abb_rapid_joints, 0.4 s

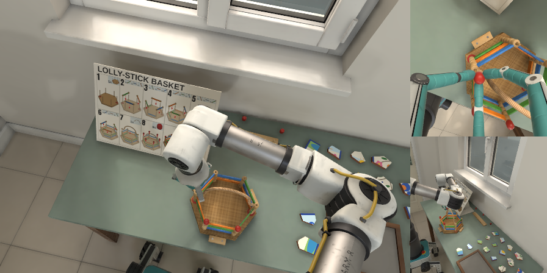R joints 71 24 -88 112 -114 97 -13, 376 -4 150, 8 -10 -99, 17 -98 11, 12, tips 0 -12 199, 12 7 199, -10 6 199. Torso joints 412. Base. Camera 115 -76 972, 46 12 -88, 36 -93 6
MoveAbsJ [70.6,24.1,-87.6,111.8,-114.3,96.7,-13.2], vmax, fine, tool0;
g_MoveTo 12.2;
Set_thumb [0.0,-12.3,198.7];
Set_index [12.0,6.9,199.1];
Set_middle [-9.7,5.7,198.9];
Set_torso [412.3];
Set_base [0.0,0.0,0.0];

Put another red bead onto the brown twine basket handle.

MoveAbsJ [69.8,24.1,-88.2,111.5,-115.3,96.0,-13.2], vmax, fine, tool0;
g_MoveTo 0.0;
Set_thumb [0.0,-2.2,195.6];
Set_index [-3.9,-2.1,193.1];
Set_middle [4.1,-1.4,193.0];
Set_base [0.1,0.0,0.0];
